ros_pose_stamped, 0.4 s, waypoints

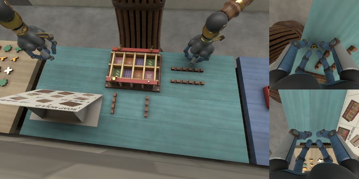R 426 -448 987, 1 0 -100, 71 -70 1, 28, tips 0 -24 178, 24 0 179, 0 24 179, -24 0 179. L 310 382 853, 0 0 -100, 36 93 0, 32, tips 0 26 179, 26 0 179, 0 -25 179, -25 0 179. Base. Camera 804 115 1604, -32 -9 -94, -11 99 -6
right_pose: {position: {x: 0.4260, y: -0.4482, z: 0.9867}, orientation: {x: 0.922, y: 0.387, z: 0.004, w: 0.001}}
right_gripper: {position: 0.0284}
right_thumb: {thumb_x: 0.0000, thumb_y: -0.0243, thumb_z: 0.1785}
right_index: {index_x: 0.0236, index_y: -0.0001, index_z: 0.1789}
right_middle: {middle_x: -0.0001, middle_y: 0.0237, middle_z: 0.1787}
right_ring: {ring_x: -0.0238, ring_y: 0.0002, ring_z: 0.1791}
left_pose: {position: {x: 0.3098, y: 0.3820, z: 0.8535}, orientation: {x: 0.185, y: 0.983, z: 0.001, w: 0.001}}
left_gripper: {position: 0.0316}
left_thumb: {thumb_x: 0.0000, thumb_y: 0.0260, thumb_z: 0.1790}
left_index: {index_x: 0.0258, index_y: 0.0000, index_z: 0.1789}
left_middle: {middle_x: 0.0000, middle_y: -0.0253, middle_z: 0.1786}
left_ring: {ring_x: -0.0255, ring_y: 0.0000, ring_z: 0.1789}
base: {forward: 0.0000, left: 0.0000, turn_left: 0.000}

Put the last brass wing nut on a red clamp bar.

right_pose: {position: {x: 0.4259, y: -0.4482, z: 0.9868}, orientation: {x: 0.922, y: 0.387, z: 0.004, w: 0.001}}
right_gripper: {position: 0.0285}
right_index: {index_x: 0.0234, index_y: -0.0001, index_z: 0.1792}
right_middle: {middle_x: 0.0004, middle_y: 0.0234, middle_z: 0.1786}
right_ring: {ring_x: -0.0239, ring_y: 0.0003, ring_z: 0.1790}
left_pose: {position: {x: 0.3098, y: 0.3825, z: 0.8361}, orientation: {x: 0.185, y: 0.983, z: 0.001, w: 0.001}}
left_index: {index_x: 0.0259, index_y: 0.0000, index_z: 0.1788}
left_middle: {middle_x: 0.0000, middle_y: -0.0254, middle_z: 0.1786}
left_ring: {ring_x: -0.0256, ring_y: 0.0000, ring_z: 0.1789}
base: {forward: 0.0000, left: -0.0001, turn_left: 0.000}
